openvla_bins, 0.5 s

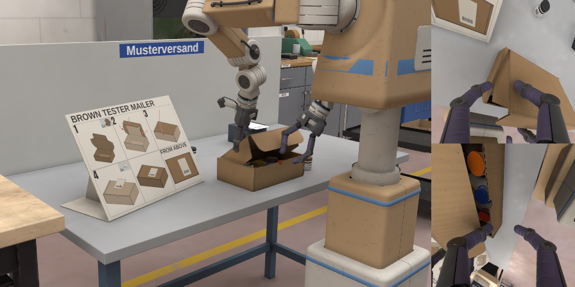R 226 34 1623, -51 82 25, 62 56 -55, 37, tips 0 -26 145, 0 27 146. L 74 -2 1626, -11 77 63, 33 -57 75, 39, tips 0 28 146, 0 -28 147. Base. Camera 548, 2 -97 -25

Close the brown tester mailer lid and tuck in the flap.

114 144 146 151 122 149 87 128 125 128 128 128 128 136 143 123 131 125 130 74 128 128 128 128 128 128 128 128 128
